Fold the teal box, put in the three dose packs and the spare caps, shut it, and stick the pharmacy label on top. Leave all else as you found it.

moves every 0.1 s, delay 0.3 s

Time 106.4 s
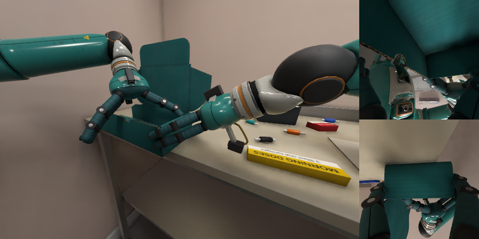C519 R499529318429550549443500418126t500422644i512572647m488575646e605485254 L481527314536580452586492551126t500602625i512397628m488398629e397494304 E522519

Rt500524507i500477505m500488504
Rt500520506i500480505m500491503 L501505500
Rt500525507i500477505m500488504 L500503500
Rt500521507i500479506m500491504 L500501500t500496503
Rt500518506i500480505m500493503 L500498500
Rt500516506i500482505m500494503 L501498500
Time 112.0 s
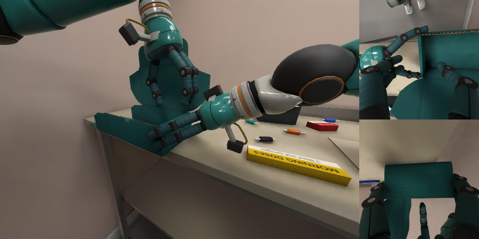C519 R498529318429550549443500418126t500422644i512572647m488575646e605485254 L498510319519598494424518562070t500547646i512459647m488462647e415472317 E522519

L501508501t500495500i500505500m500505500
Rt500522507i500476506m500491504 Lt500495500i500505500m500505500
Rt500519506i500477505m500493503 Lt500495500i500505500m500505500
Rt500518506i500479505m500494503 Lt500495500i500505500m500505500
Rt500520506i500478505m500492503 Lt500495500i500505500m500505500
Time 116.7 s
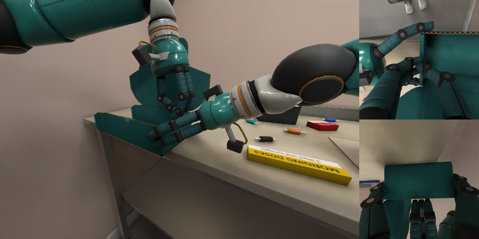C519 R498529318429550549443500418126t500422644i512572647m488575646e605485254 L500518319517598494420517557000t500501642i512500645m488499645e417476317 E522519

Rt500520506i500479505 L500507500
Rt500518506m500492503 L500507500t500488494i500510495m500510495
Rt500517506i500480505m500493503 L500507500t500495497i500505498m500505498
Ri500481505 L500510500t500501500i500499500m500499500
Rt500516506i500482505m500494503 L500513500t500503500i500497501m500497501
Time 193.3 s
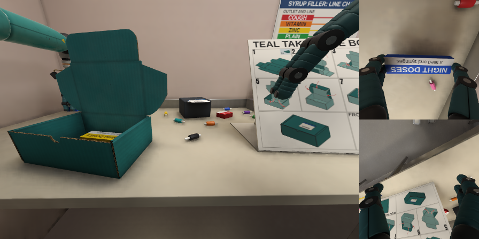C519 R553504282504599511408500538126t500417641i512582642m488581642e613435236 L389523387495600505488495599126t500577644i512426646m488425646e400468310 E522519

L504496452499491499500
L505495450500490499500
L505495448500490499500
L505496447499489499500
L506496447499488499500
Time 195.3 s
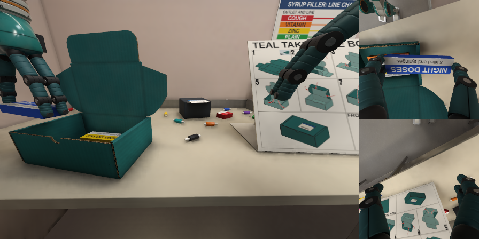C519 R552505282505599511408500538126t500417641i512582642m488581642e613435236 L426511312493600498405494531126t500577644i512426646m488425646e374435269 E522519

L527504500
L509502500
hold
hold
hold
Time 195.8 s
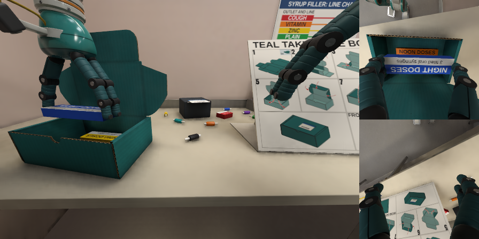C519 R552505282505599511408500538126t500417641i512582642m488581642e613435236 L451513310494600497402495520126t500577644i512426646m488425646e382461295 E522519

hold
L500514497
L499529494
L498533495
L499528498
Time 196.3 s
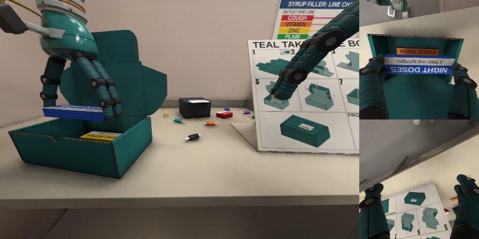C519 R553505282504599511408500538126t500417641i512582642m488581642e613435236 L452513310494600497402495520126t500577644i512426646m488425646e383461295 E522519

L500522499
L500515499
L500507499
hold
L500500500
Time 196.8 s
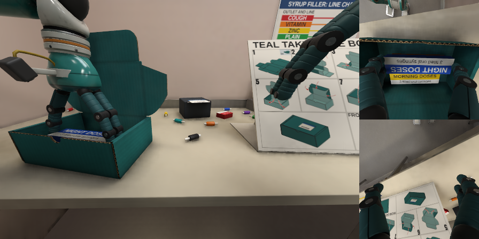C519 R552505282504599511408500538126t500417641i512582642m488581642e613435236 L451528308494600497402495520126t500577644i512426646m488425646e382467295 E522519

hold
Lt500488504i500509503m500508503
Lt500496502i500503501m500503501
Lt500501500i500499500m500499500
Lt500502499i500498500m500498499
Lt500502498i500497499m500497498
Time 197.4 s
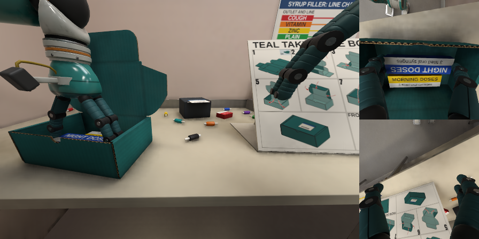C519 R553505282504599511408500538126t500417641i512582642m488581642e613435236 L451529308494600497402495520126t500577644i512426646m488425646e382467295 E522519

Lt500503498i500496499m500496498
Lt500505497i500494497m500495497
Lt500503498i500496497
Lt500501499i500498498
hold
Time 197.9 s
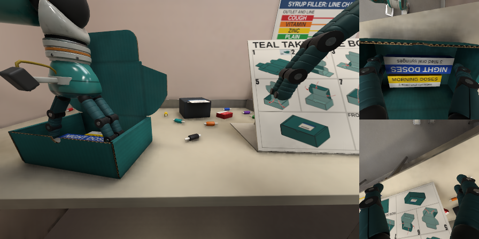C519 R553505282504599511408500538126t500417641i512582642m488581642e613435236 L451529308494600497402495520126t500581642i512421644m488421644e382467295 E522519

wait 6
L500498500
L500488500
L500476500
L499465497
L495460494499502499500
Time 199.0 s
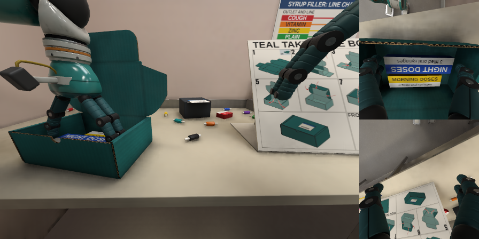C519 R553505282504599511408500538126t500417641i512582642m488581642e613435236 L451529308494600497402495520126t500583641i512418642m488418642e382467295 E522519

L483462494499510497500
L474470496499516495500
L481483497499512497500
hold
L500500501
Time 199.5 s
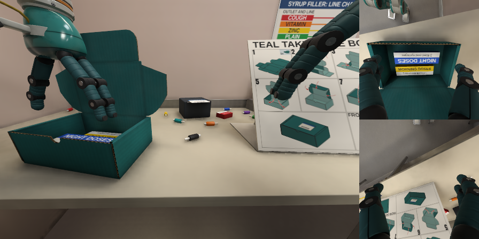C519 R553505282504599511408500538126t500417641i512582642m488581642e613435236 L448511306496600497404497526126t500583641i512418642m488418642e378455288 E522519

hold
hold
B500498501
B501495503
B502491505
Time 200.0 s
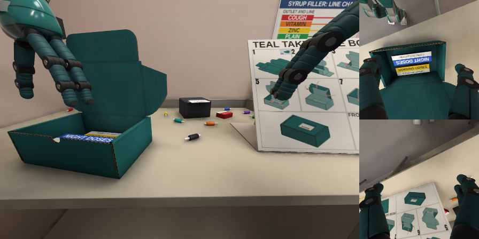C519 R553505282504599511408500538126t500417641i512582642m488581642e613435236 L443507306498600497407500536126t500583641i512418642m488418642e375445279 E522519

B503487507
B504483509
B505480511
B505477513
B506474514
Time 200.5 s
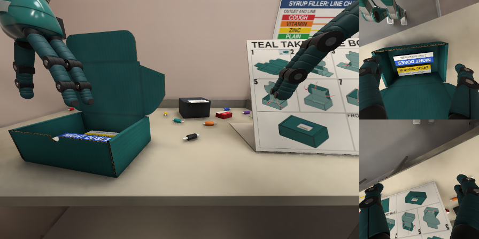C519 R553505282505599511408500538126t500417641i512582642m488581642e613435236 L443507306498600497407500536126t500583641i512418642m488418642e375445279 E522519

B507471515
B508469517
B508467518
B508465519
B508464520
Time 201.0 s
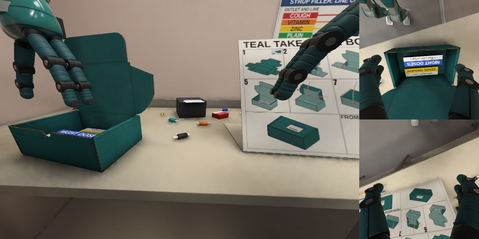C519 R553505282505599511408500538126t500417641i512582642m488581642e613435236 L443507306499600497407500536126t500583641i512418642m488418642e375445279 E522519

B509463521
B509462521
B509462521
B509462520
B509462521
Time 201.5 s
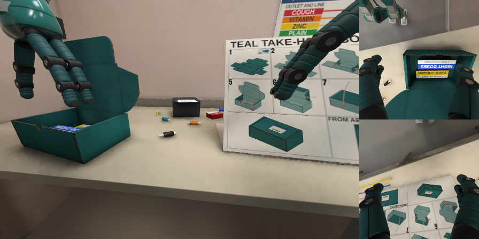C519 R553505282505599511408500538126t500417641i512582642m488581642e613435236 L443507306498600497407500536126t500583641i512418642m488418642e375445279 E522519

B509463520
B509465520
B508466519
B508467518
B507470516
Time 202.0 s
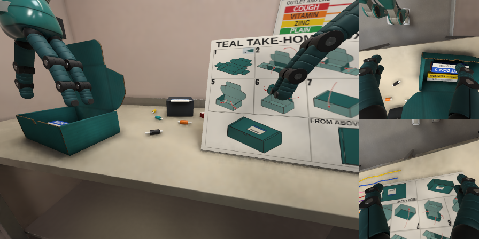C519 R553505282504599511408500538126t500417641i512582642m488581642e613435236 L443507306498600497407500536126t500583641i512418642m488418642e375445279 E522519

B507472515
B506475514
B505478512
B504482510
B503485508
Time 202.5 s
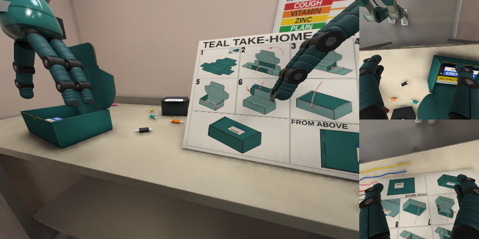C519 R552505282504599511408500538126t500417641i512582642m488581642e614435236 L443507306498600497407500536126t500583641i512418642m488418642e376445279 E522519

B503488506
B502492505
B501496503
hold
hold
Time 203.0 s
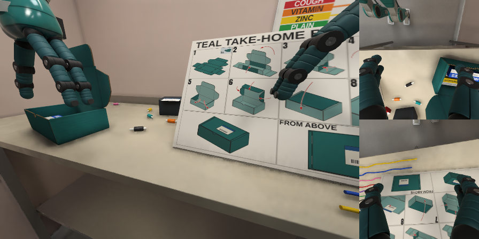C519 R553505282504599511408500538126t500417641i512582642m488581642e613435236 L443507306498600497407500536126t500583641i512418642m488418642e375445279 E522519

hold
hold
hold
L507500507501504499500t500491505i500508505m500508505
L513501514502508498500t500487505i500512505m500512505
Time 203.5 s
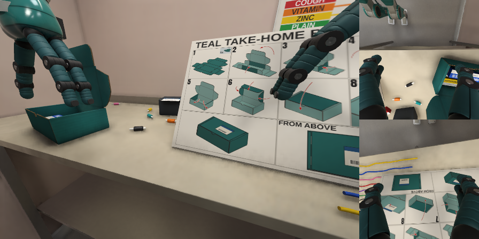C519 R553505282505599511408500538126t500417641i512582642m488581642e613435236 L443507306498600497407500536126t500583641i512418642m488418642e375445279 E522519

L516501516503509497500i500513504m500512504
L516501516503508497500t500493501i500511501m500511501
L516501516503509497500t500498500i500512500m500512500
L516501516503509497500t500498500i500511500m500511500
L516501516503509497500t500494500i500511500m500511500
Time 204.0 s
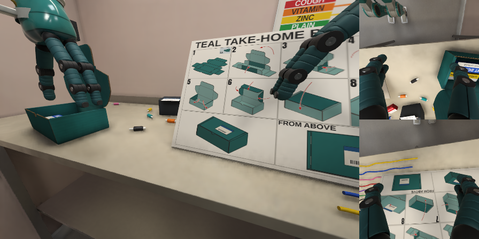C519 R553505282505599511408500538126t500417641i512582642m488581642e613435236 L448507310501600499410501545126t500572645i512429647m488428647e377452286 E522519

L515501516502509497500t500490500i500512500m500511500
L515501516502509497500t500490500i500511500m500511500
L516501516503509497500t500490500i500511500m500511500
L516501516503509497500t500491500i500512500m500512500
L516500517503509497500t500491500i500505500m500505500
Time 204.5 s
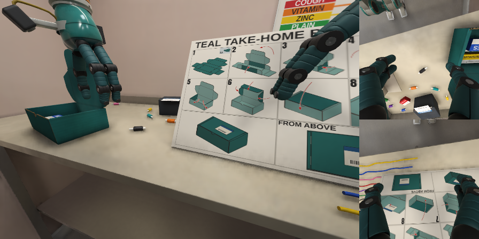C519 R553505282505599511408500538126t500417641i512582642m488581642e613435236 L456507318506600503418503558104t500566646i512444647m488444647e382462295 E522519

L517500522504510496500t500491500i500505500m500505500
L518501527504512496500t500490500i500503500m500504500
L518501530504513496500t500490500
L519500531504513495500t500499500i500503500m500503500
L520500530504513495500t500491499i500510499m500510499
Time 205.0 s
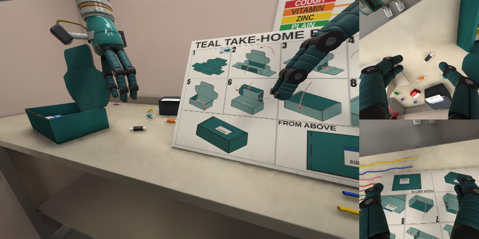C519 R552505282505599511408500538126t500417641i512582642m488581642e613435236 L466508329514599507432505573073t500549646i512459647m488459647e389468302 E522519

L521501528504511496500t500497500i500502500m500502500
L523502527504509497500t500488498i500506499m500506499
L526502526503507498500t500501500i500495500m500495500
L527502524502505498500
L528502522502504498500
